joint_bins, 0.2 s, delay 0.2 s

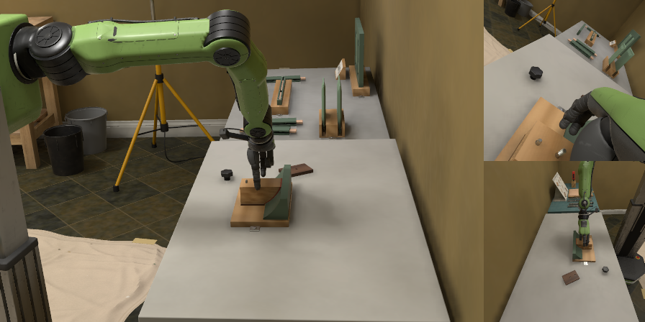R joints -52 102 95 1 93, 419 -472 79, 0 0 -100, 98 19 0, 66, tips 15 6 124, 24 87 125, 6 87 125, -10 40 66. Torso joints 776. Base. Camera -1128 -934 771, 88 29 -37, 29 -96 -5

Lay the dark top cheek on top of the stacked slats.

128 128 128 128 128 175 128 128 128 128 128 128 128 128 128 128 128 128 138 128 128 128
